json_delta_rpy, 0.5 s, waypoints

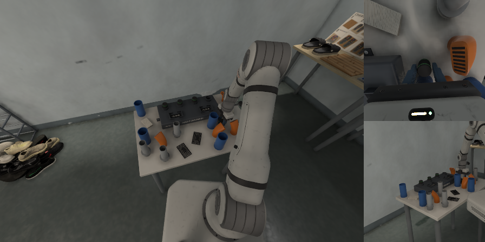R 578 -71 30, 0 1 -100, -93 -36 0, 41. Base. Camera -1 155 753, 62 4 -79, 6 -100 0

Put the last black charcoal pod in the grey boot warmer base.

{"arm": {"position": {"x": 0.1, "y": 0.0, "z": 6.8}, "rotation": {"roll": 0.0, "pitch": 0.0, "yaw": 0.1}, "grip": 0.22}, "base": {"forward": 0.1, "left": 0.0, "turn_left": 0.0}}
